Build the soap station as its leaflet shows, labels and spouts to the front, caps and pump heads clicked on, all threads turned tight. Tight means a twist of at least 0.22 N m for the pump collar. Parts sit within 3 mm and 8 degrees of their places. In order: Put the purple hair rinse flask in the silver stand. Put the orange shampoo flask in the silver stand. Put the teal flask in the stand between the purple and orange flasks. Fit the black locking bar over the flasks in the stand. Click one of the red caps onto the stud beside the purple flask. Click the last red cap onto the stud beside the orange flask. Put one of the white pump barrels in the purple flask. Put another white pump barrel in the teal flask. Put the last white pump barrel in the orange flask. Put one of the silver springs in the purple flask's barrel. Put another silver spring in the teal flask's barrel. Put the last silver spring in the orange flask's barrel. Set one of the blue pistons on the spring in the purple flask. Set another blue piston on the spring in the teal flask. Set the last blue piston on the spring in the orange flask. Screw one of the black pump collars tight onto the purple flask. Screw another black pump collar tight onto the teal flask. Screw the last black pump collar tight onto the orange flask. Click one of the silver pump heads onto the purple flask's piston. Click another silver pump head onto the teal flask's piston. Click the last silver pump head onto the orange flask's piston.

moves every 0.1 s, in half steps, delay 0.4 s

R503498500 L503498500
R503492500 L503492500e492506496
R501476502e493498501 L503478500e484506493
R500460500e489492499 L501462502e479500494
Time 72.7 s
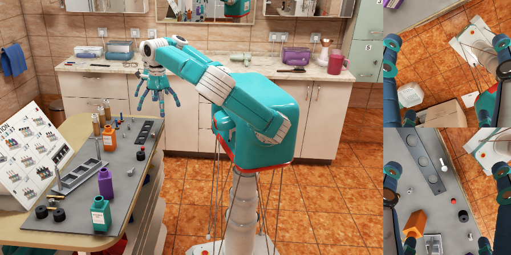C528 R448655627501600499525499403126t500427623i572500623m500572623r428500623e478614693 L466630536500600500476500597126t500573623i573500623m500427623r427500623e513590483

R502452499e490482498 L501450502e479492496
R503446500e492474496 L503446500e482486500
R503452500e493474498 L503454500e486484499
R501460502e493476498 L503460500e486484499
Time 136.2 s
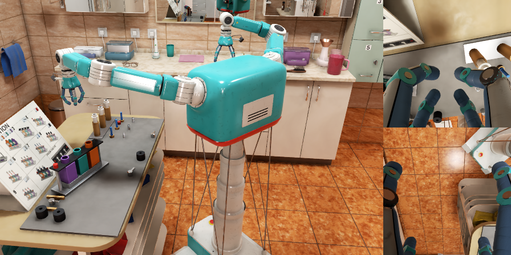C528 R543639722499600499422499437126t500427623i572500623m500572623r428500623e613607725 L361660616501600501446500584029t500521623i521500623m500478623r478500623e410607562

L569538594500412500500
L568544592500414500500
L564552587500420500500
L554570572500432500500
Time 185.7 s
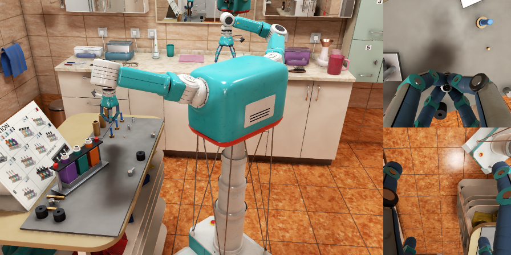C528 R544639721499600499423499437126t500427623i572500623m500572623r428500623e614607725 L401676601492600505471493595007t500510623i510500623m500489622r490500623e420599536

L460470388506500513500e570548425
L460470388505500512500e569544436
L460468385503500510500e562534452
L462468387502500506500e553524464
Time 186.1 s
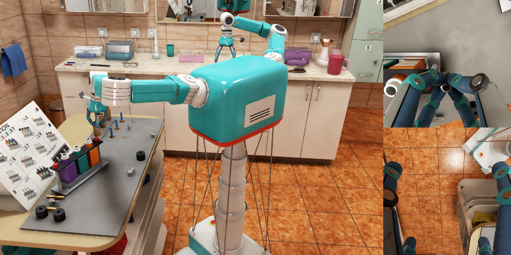C528 R544639721499600499423499437126t500427623i572500623m500572623r428500623e614607725 L392670576481598510472485595007t500510623i510500623m500489622r490500623e433606511

L462470387e538518477
L461476392e523514487
L466506411
L476536437
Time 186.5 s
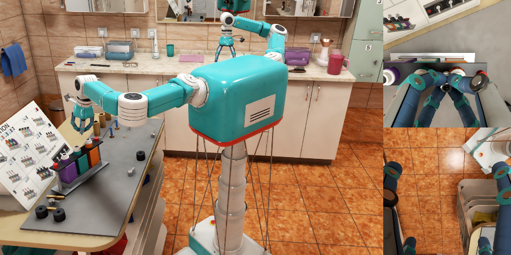C528 R544639721499600499423499437126t500427623i572500623m500572623r428500623e614606725 L383664552473595513474480594007t500510623i510500623m500489622r490500623e448615497

L488546463
L497538487e506490498
L502522499e504486499
hold
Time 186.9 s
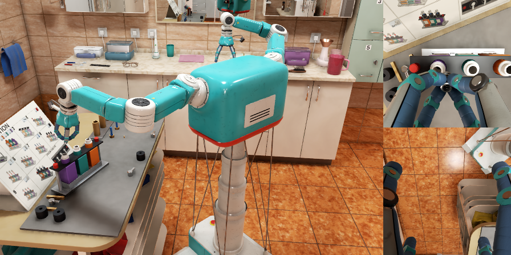C528 R544639721499600499423499437126t500427623i572500623m500572623r428500623e614607725 L376663531473595513474479594007t500510623i510500623m500489622r490500623e454619493

hold
hold
hold
hold
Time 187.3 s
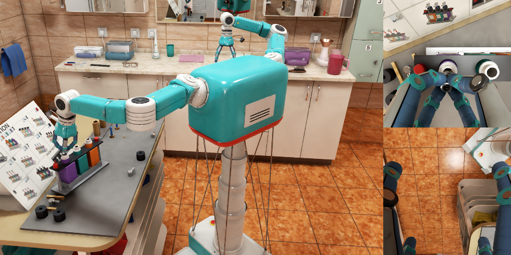C528 R544639721499600499423499437126t500427623i572500623m500572623r428500623e614607725 L375670528473595513474480594007t500510623i510500623m500489622r490500623e455617493

hold
L500498500
hold
hold
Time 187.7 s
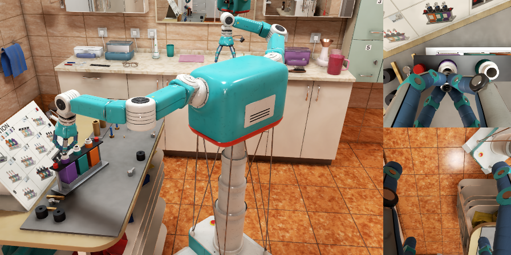C528 R544639721499600499423499437126t500427623i572500623m500572623r428500623e614607725 L375670528473595513474480594007t500510623i510500623m500489622r490500623e455617493

L498500501501500504500
L497502503e506494498
L498506501500500503500e503484500
L500506500e501482502
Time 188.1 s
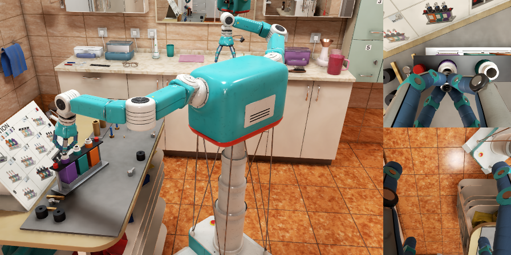C528 R544639721499600499423499437126t500427623i572500623m500572623r428500623e614607725 L375670528473595513474480594007t500510623i510500623m500489622r490500623e455617493

L504504499e504492499
L506502498e507500496
L505502496
L502502499
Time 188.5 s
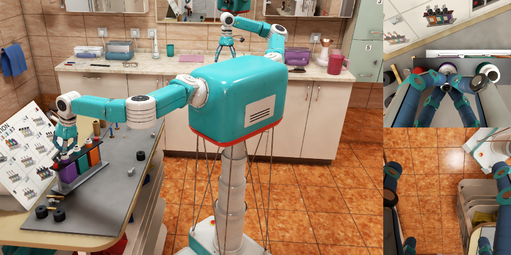C528 R544639721499600499423499437126t500427623i572500623m500572623r428500623e614607725 L374671528471595513474479594007t500510623i510500623m500489622r490500623e456616493

L497502500495500491500
L494500502492500484500
L495500504494500487500
hold
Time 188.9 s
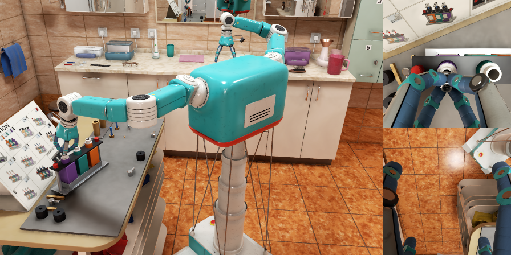C528 R544639721499600499423499437126t500427623i572500623m500572623r428500623e614607725 L375672528471595513474479594007t500510623i510500623m500489622r490500623e456615493

hold
hold
hold
hold
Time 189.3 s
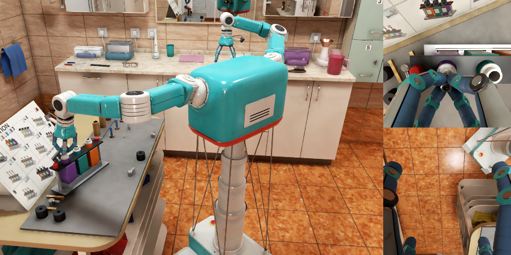C528 R543639721499600499423499437126t500427623i572500623m500572623r428500623e614607725 L374673529479597510473485595007t500510623i510500623m500489622r490500623e451613495

L494500502492500484500
L490502503485500469500t500489493i483501490m500516491r517501490
L491500505488500476500t500496498i494500497m500506497r506500497
L498498501495500491500t500501500i501500500m500499500r499500500
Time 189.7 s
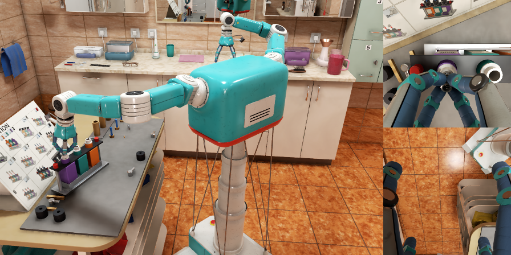C528 R544639721499600499423499437126t500427623i572500623m500572623r428500623e614607725 L374673529479597510473485595007t500510623i510500623m500489622r490500623e451613495

Lt500502500i502500500m500498500r498500500
Lt500503500i503500500m500497500r497500500
Lt500504500i504500500m500496500r496500500
Lt500506500i506500500m500494500r494500500
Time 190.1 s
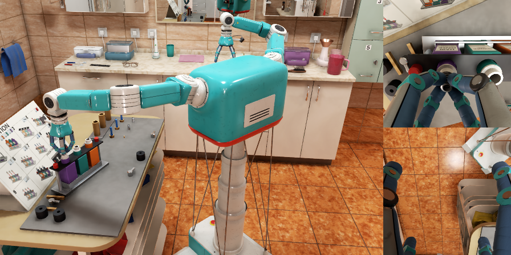C528 R543639722500600499423499437126t500427623i572500623m500572623r428500623e614607725 L373674529494600502471496596009t500510623i511500623m500488623r489500623e443609502

L500498500m500496500
Li503500500
hold
L500496500t500501500
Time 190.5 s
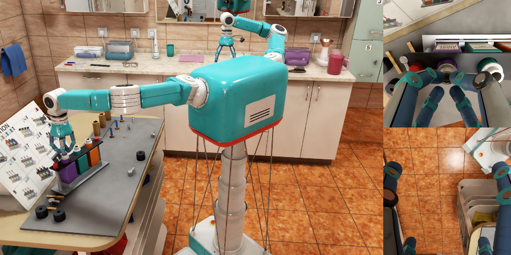C528 R544639721499600499423499437126t500427623i572500623m500572623r428500623e614607725 L373674529494600502471496596016t500514623i515500623m500485623r486500623e442609502

L500480500
L503464503
L511452522
L516450549t500501500i501500500m500499500r499500500
L526476579e489498509
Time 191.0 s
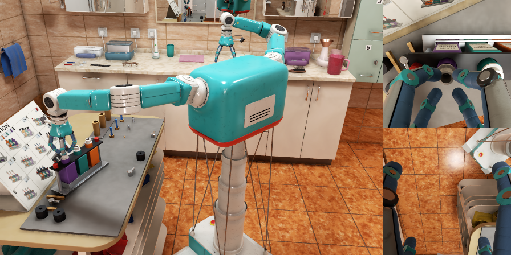C528 R544639721499600499423499437126t500427623i572500623m500572623r428500623e614607725 L373673529494600502471496596023t500518623i518500623m500482623r481500623e442609502

L534506601e480500516
L537522612
L537526612
L537526609500500497500
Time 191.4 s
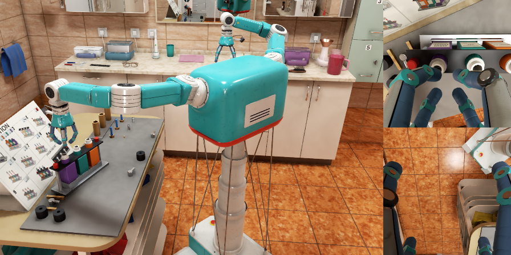C528 R544639721499600499423499437126t500427623i572500623m500572623r428500623e614607725 L375664534494600502471496596024t500519623i518500623m500481623r481500623e443608502

L539526610
L538526613500500497500
L538524613500500497500
L540524612500500497500e452482583
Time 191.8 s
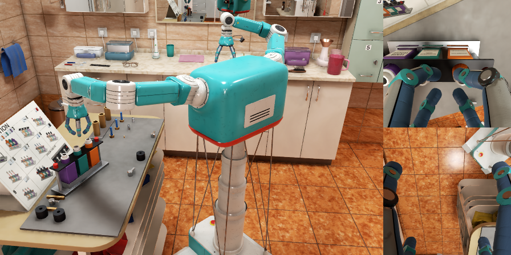C528 R544639721499600499423499437126t500427623i572500623m500572623r428500623e614607725 L382668558494600502471497596025t500520623i519500623m500481623r481500623e437607507

L539526610500500497500
L537524612
L539526610500500497500
L537526612500500497500
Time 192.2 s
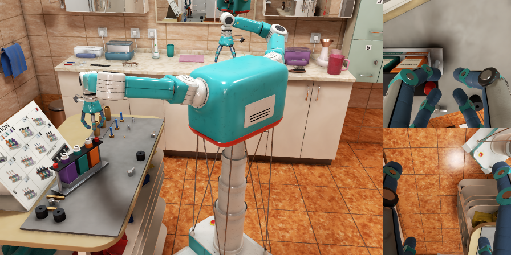C528 R544639721499600499423499437126t500427623i572500623m500572623r428500623e614607725 L390674582497600501471498596025t500520623i519500623m500481623r481500623e426603521

L537524612500500497500
L539524610e486506612
L539524610e494510613
L539528608e503514611
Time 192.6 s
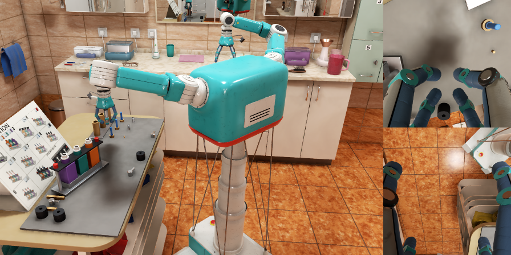C528 R544639721499600499423499437126t500427623i572500623m500572623r428500623e614607725 L398680607499600500471499596025t500520623i519500623m500481623r481500623e417601542

L537534602e508526605
L528550578
L519564552
L511558522
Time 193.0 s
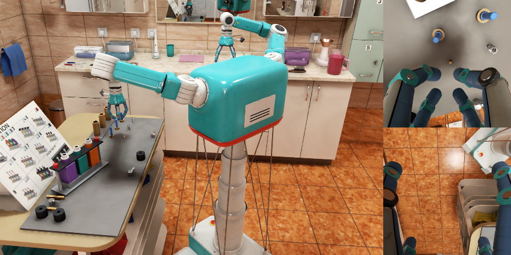C528 R544639721499600499423499437126t500427623i572500623m500572623r428500623e614607725 L406686632500600500471500596025t500520623i519500623m500481623r481500623e413602567

L504540505
L502520499
hold
hold
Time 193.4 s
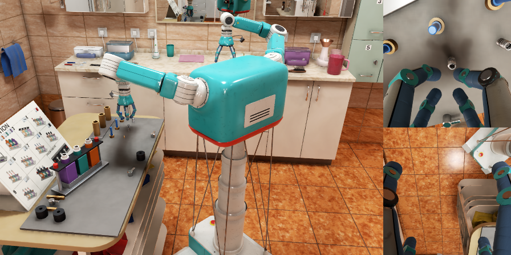C528 R544639722499600499423499437126t500427623i572500623m500572623r428500623e614607725 L412697649500600499471501596025t500520623i519500623m500481623r481500623e415610586

hold
L500496497
hold
L500496497
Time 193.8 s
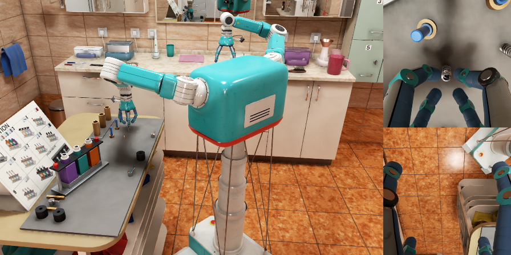C528 R544639721499600499423499437126t500427623i572500623m500572623r428500623e614607725 L413703650500600500471500596025t500520623i519500623m500481623r481500623e415614588

hold
L500496497
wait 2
L502508499
L502518499
L503522497
L502518499t500496500i496500500m500504500r505500500
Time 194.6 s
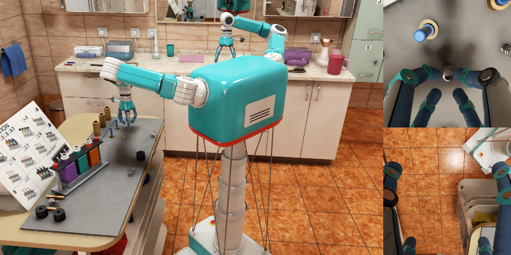C528 R544639721499600499423499437126t500427623i572500623m500572623r428500623e614607725 L412703650500600500471500596025t500520623i519500623m500481623r481500623e415613588

L502510499t500495500i495500500r506500500
L502504499t500495500i495500500m500505500
L502500499t500495500i495500500m500505500r506500500
Lt500495500i495500500m500505500r506500500
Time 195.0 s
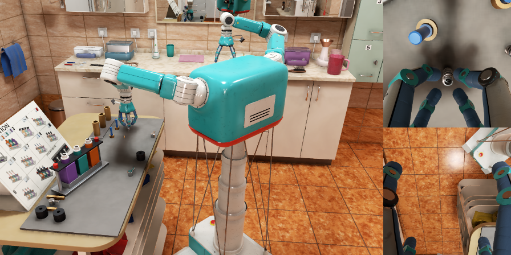C528 R544639721499600499423499437126t500427623i572500623m500572623r428500623e614607725 L413707650500600500471500596025t500520623i519500623m500481623r481500623e415615589

Lt500495500i495500500m500505500r506500500
Lt500495500i494500500m500505500r507500499
Lt500497499i495500498m500505498r506500497
Lt500491495i486500492m500513492r515500491
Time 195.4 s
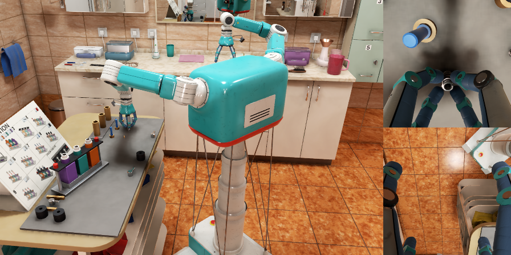C528 R544639721499600499423499437126t500427623i572500623m500572623r428500623e614607725 L413709650500600500471500596015t500514623i514500623m500485623r486500624e415617589

Lt500486491i478500485m500521486r522500485
Lt500484490i477500484m500522485r524500484
L502498499t500485490m500521486r523500484
hold
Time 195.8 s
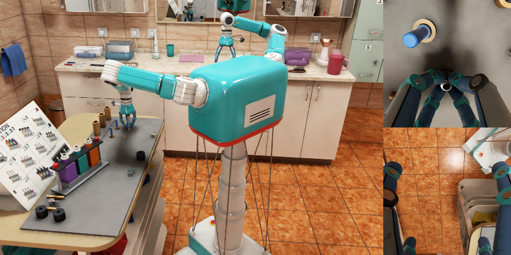C528 R544639721499600499423499437126t500427623i572500623m500572623r428500623e614607725 L413708650500600500471500596010t500511624i512500625m500488624r489500625e415616589

hold
Lt500486491
hold
hold
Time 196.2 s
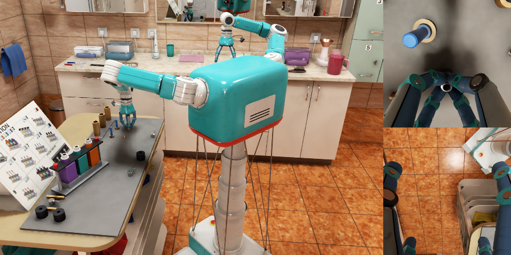C528 R544639721499600499423499437126t500427623i572500623m500572623r428500623e614607725 L413709650500600500471500596007t500510623i511500623m500489623r490500624e415617589

L502480499
L502460499
L500434500
L498414491
L487420456e496448444
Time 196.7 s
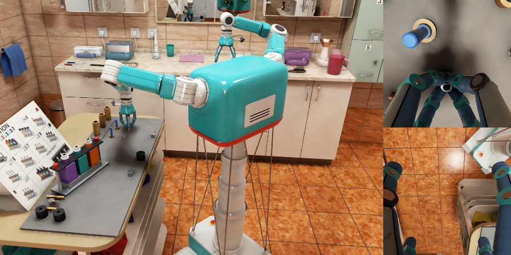C528 R544639721499600499423499437126t500427623i572500623m500572623r428500623e614607725 L413708650500600500471500596007t500510623i511500623m500489623r490500623e415617589

L473434419e491454417
L465450397496500493500e491470401
L463462388493500488500
L462466387491500486500
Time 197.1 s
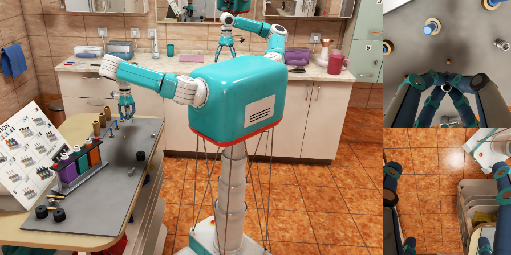C528 R544639722499600499423499437126t500427623i572500623m500572623r428500623e614607725 L412694648500600500471500596007t500510623i511500623m500489623r490500623e415610585

L463468388493500485500
L463468385493500485500
L462468387493500488500
L463466388493500488500
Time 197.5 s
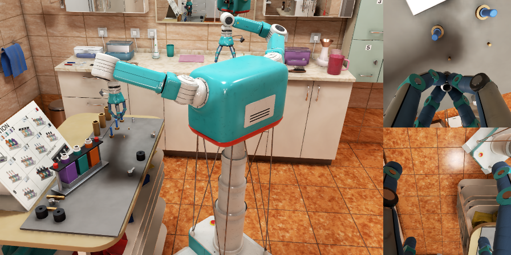C528 R544639721499600499423499437126t500427623i572500623m500572623r428500623e614607725 L405684626505600497471504596007t500510623i511500623m500489623r490500623e413602565

L463466388491498486500
L463466388491498486500
L462466387493500485500
L463466388494500489500
